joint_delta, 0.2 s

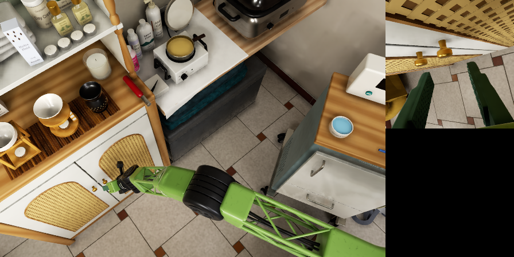R joints -6 85 58 102 13 -64, 1202 180 543, 59 29 -75, -28 -80 -53, 47. Torso joints 675. Camera 679 261 1896, 23 -36 -90, -85 -53 -1

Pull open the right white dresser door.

R501528434340497664500
